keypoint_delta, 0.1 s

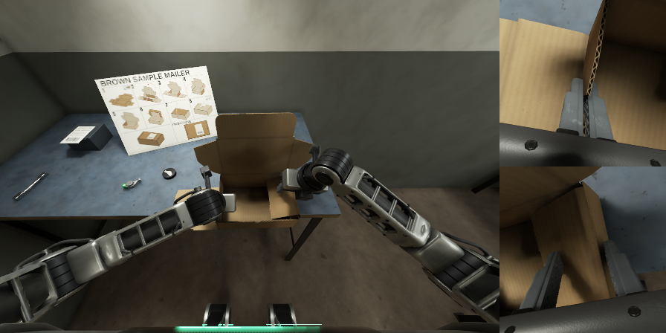R 120 441 290, -20 92 35, 98 21 1, 44. L -95 489 280, -1 84 54, 100 0 2, 2. Base. Head 0 49. Camera 519, 0 75 66, 100 0 0

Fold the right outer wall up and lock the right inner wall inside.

R501503500505503498497500498 L499506499497500500506500500 B500500500 E501500
